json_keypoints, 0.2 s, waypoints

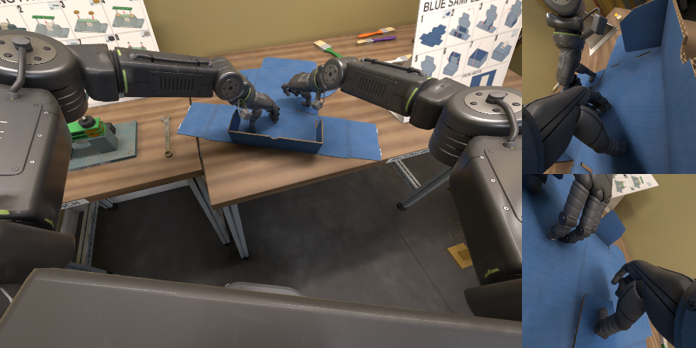R 703 -46 14, 30 0 -95, 50 85 15, 29, tips 13 10 91, 13 68 91, 5 36 62, -9 34 55, -18 33 50. L 584 45 14, 1 -1 -100, -61 79 -1, 60, tips 13 -3 104, 17 -75 105, 3 -77 105, -10 -76 102, -23 -76 91. Base. Head 6 57. Camera 119 7 467, 54 5 -84, 10 -99 0
{"right": {"points": [667.3, -46.0, 128.8, 690.8, -67.5, 10.5, 715.2, -25.4, 18.0], "thumb": [12.7, 10.2, 90.6], "index": [13.0, 67.9, 91.3], "middle": [5.2, 36.2, 62.4], "ring": [-8.6, 33.6, 55.4], "little": [-17.8, 32.7, 50.2]}, "left": {"points": [582.8, 45.6, 134.4, 559.8, 76.9, 13.9, 608.5, 13.1, 14.8], "thumb": [13.3, -3.1, 104.0], "index": [17.4, -75.3, 105.3], "middle": [3.3, -76.7, 105.0], "ring": [-10.3, -76.2, 102.4], "little": [-22.8, -76.0, 91.3]}, "base": [0.0, 0.0, 0.000], "head": [0.101, 1.001]}

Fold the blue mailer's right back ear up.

{"right": {"points": [668.8, -47.0, 127.1, 692.1, -68.2, 8.7, 716.4, -26.4, 16.2], "thumb": [12.6, 9.7, 90.3], "index": [13.0, 68.1, 91.3], "middle": [5.2, 36.0, 62.9], "ring": [-8.7, 33.7, 55.5], "little": [-17.9, 32.5, 50.3]}, "left": {"points": [583.9, 45.9, 122.1, 557.5, 80.4, 2.1, 610.0, 11.5, 2.1], "thumb": [14.3, -1.1, 104.2], "index": [17.4, -75.1, 105.4], "middle": [2.1, -86.3, 106.0], "ring": [-10.3, -76.0, 102.4], "little": [-23.1, -77.2, 90.7]}}
